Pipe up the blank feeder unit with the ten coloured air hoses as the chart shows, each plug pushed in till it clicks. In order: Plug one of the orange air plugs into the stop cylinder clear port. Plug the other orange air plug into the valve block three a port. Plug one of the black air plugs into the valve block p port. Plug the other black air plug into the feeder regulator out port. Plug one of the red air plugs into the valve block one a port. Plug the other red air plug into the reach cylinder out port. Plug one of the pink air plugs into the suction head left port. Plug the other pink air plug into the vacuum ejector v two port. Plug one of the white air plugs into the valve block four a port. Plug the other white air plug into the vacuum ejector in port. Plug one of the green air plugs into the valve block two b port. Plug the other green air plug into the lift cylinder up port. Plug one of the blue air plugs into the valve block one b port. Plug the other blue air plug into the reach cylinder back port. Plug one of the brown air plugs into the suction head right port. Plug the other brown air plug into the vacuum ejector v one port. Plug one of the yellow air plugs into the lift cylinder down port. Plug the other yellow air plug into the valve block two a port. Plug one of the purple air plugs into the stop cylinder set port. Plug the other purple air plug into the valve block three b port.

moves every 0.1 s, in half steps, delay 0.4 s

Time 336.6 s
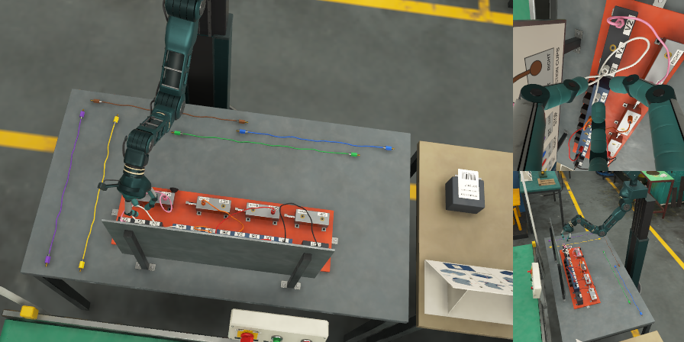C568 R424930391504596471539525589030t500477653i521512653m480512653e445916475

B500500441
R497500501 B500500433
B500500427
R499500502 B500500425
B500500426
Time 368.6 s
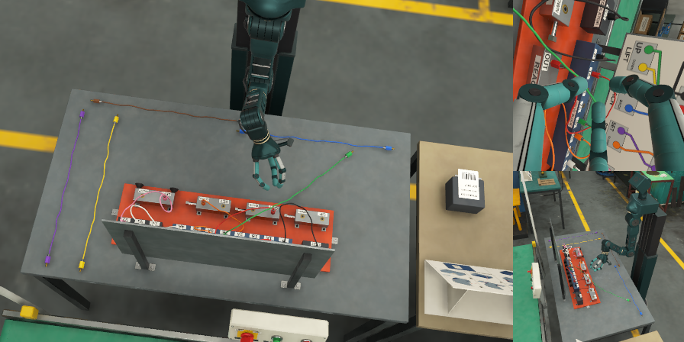C568 R533942418528550418466425443030t500476652i520512653m480512653e520933512

R528506520524508470500
R528506520524508470500
R529506518524506472500
R528508520526506473500
R528506520528506474500
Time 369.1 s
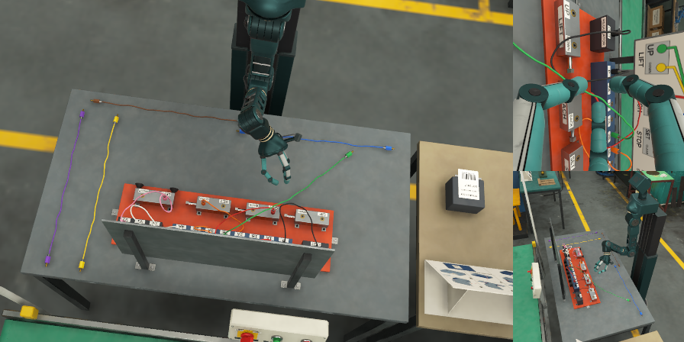C568 R541945424535556425442450436030t500476652i520512653m480512653e521933514

R530506521528506474500
R530506519529504477500
R530508519531502478500
R529508518532500479500
R528508520534500480500
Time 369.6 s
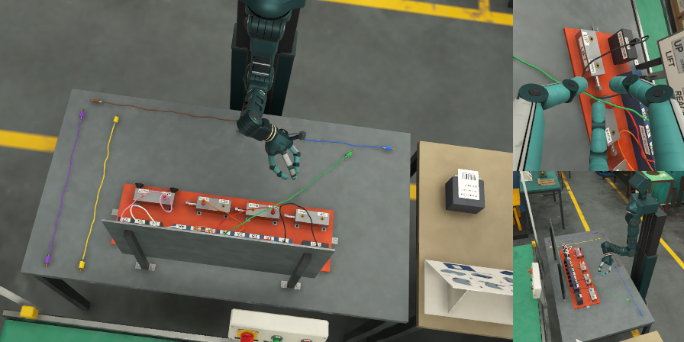C568 R549946430545562437429483432030t500476652i520512653m480512653e521933514

R530506521535498483500
R532508520536496485500
R532508520535494487500
R532508520536492488500
R534508521535492490500
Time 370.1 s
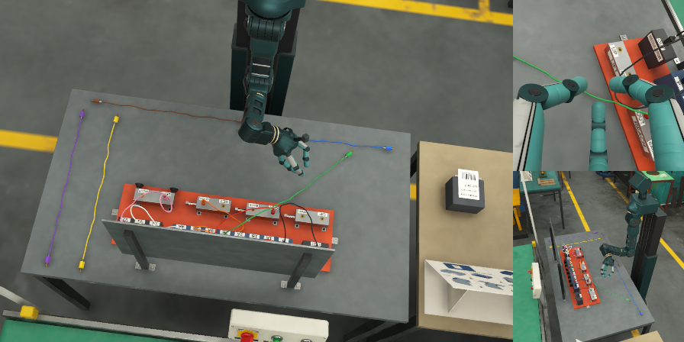C568 R557949436557569455427517434030t500476652i520512653m480512653e520933511

R534510521536490493500
R533510523535488494500
R536510522535486494500
R537514523536486497500
R537518523535484499500
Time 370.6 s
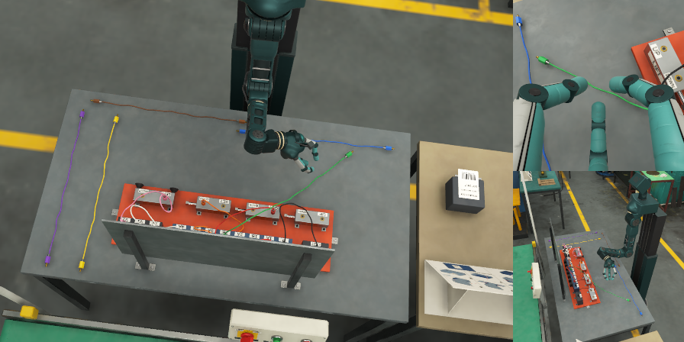C568 R566951442567573483435546440030t500476652i520512653m480512653e519933505

R539522524535482499500
R539530524534482501500
R537546523534486501500
R535562519532490500500
R533572518524500497500
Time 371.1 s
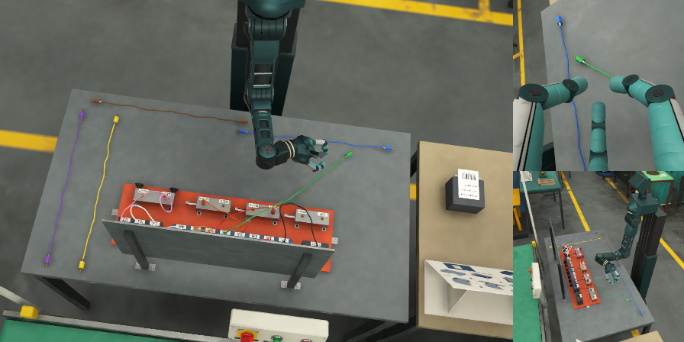C568 R576955449569571516444566450030t500476652i520512653m480512653e521932495

R531574517514508499500
R525562516506508501500
R518542512502504501500
R510520508
R503506502
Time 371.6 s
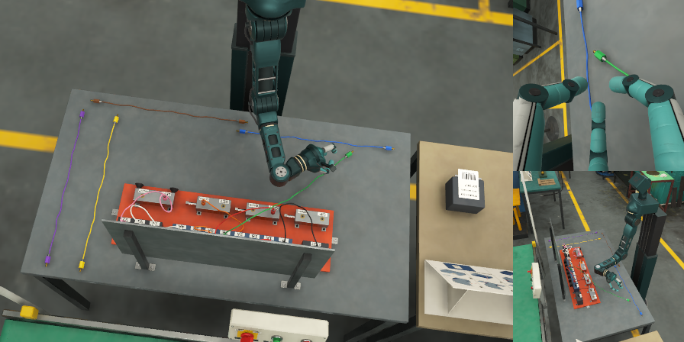C568 R586970456567562541448578466030t500476652i520512653m480512653e524931489

hold
hold
R516498504500496500500
R533498511500488500500
R549500516498482499500
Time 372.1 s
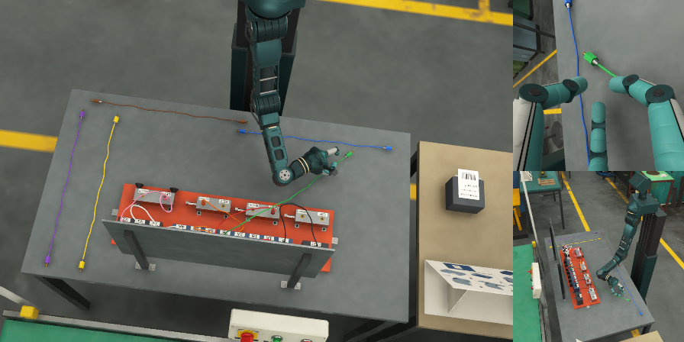C568 R590977458568561540447579469030t500476652i520512653m480512653e525931488

R555504517498480499500
R551508515500486500500
R542512514500492500500
R527514513
R517516511
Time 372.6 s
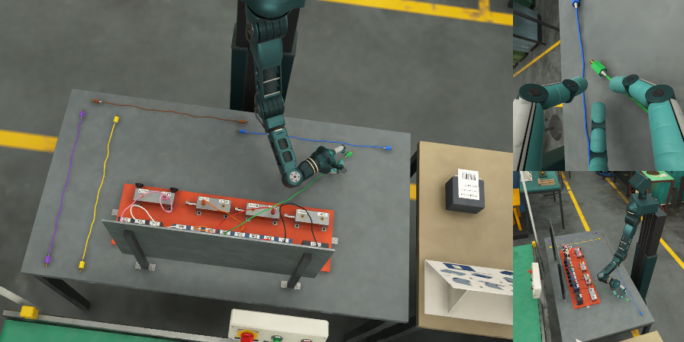C568 R599978461563562547451579463030t500476652i520512653m480512653e530929483

R510514508
R507512504
hold
hold
R500502500t500503500i497498500m503498500
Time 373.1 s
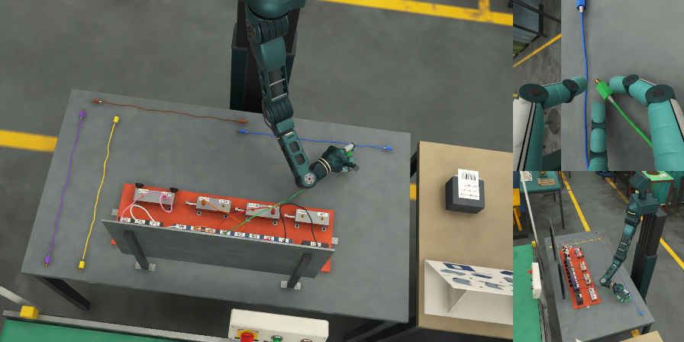C568 R606981464561562549452579461030t500476652i520512653m480512653e534927480

Rt500505500i495497500m505497500
R500502500t500505500
Rt500505500i495497500m505497500
Rt500505500i495497500m505497500
Rt500505500i499500499m501500499
Rt500505500i500500499m500500499
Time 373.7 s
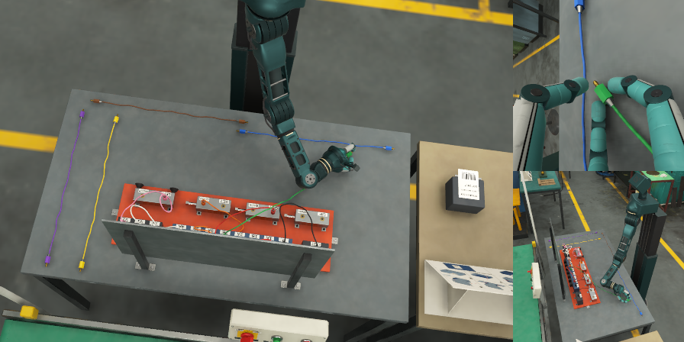C568 R606982465561562549452579461025t500479652i518510653m483510653e535927479

Rt500505500
Rt500505500
Rt500505500
Rt500505500
Rt500501499i498499499m502499499
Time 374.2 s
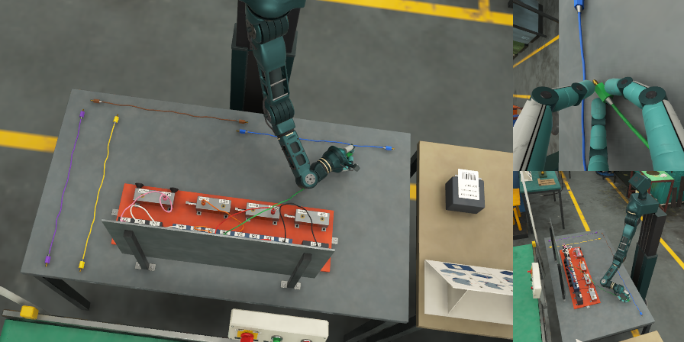C568 R606982465561562549452579461015t500487652i515509653m485509653e535927479

Rt500505496i490494495m510494495
Rt500514491i479488487m521488487
Rt500521486i471483478m529483478
Ri473484479m527484479
Rt500514490
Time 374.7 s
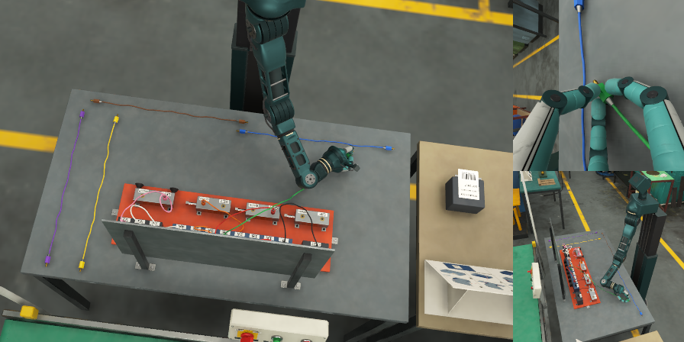C568 R606982465561562549452579461011t500493652i515509653m485509653e535927479

Rt500515489
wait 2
R493488496
R484472487499500502500
R479454477493500508500
R475446470487500516500
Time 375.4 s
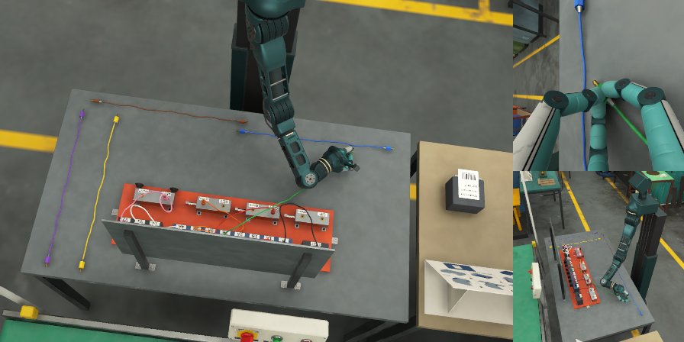C568 R606982465562562549452579461001t500500648i512507651m489507651e535927479

R472444464482500524500
R473448458480500528500
R477454455477500529500
R480460454476500530500
R481464455476500530500
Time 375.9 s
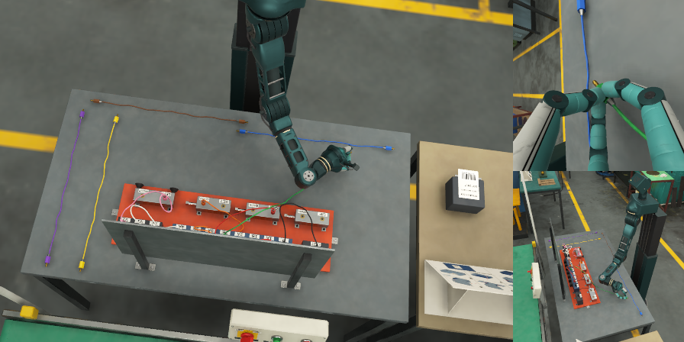C568 R602974460558568546448574457001t500500648i511507651m489507651e532928483

R481468455477500529500
R483470456477500529500
R484472459476502528500
R486476460471504523500
R486478463469506519500
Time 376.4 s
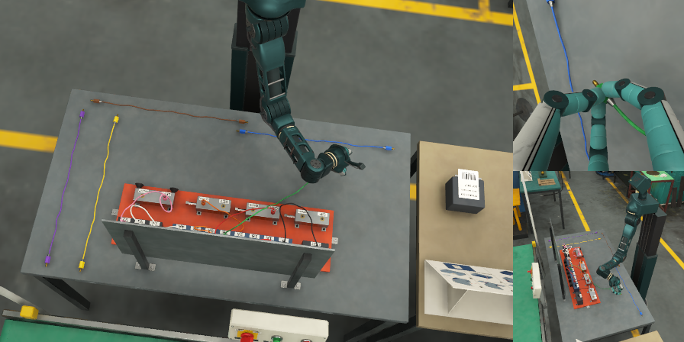C568 R595963448536588529431547445001t500500648i511507651m489507651e533927480

R485480464466508516500
R485480464466508516500
R486482463466506516500
R489482462465504517500
R490486460467502518500
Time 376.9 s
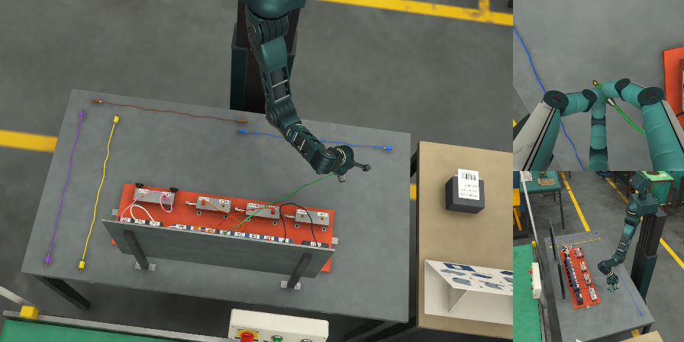C568 R590955435514599502421512440001t500500648i512507651m489507651e537925477

R489486457468502521500
R489486455470502525500
R487488454474500527500
R487494449479500530500
R490500449484502532500
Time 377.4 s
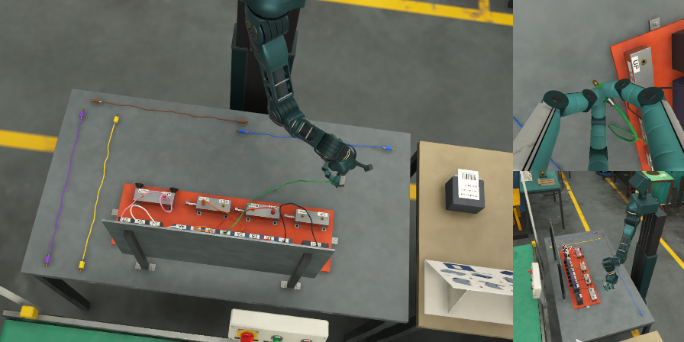C568 R586951424498596471419482444001t500500648i512507651m489507651e541925478

R492508452494504536500
R494518458504506534500
R496526466509508533500
R498534474509508530500
R499550481500506525500
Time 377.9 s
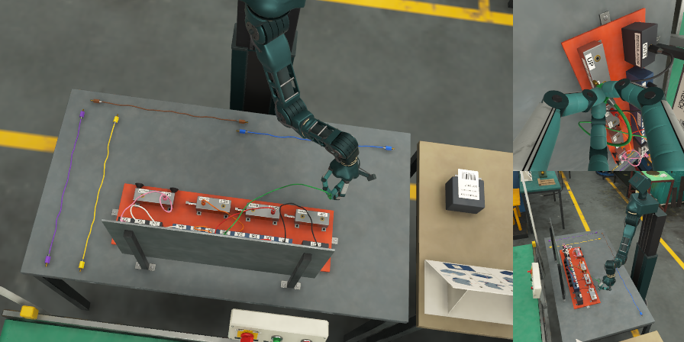C568 R582949410473584454428450452001t500500648i511507651m489507651e548920473

R497562485491502516500
R499558490493500508500
R500542496496498503500
R501522498
hold
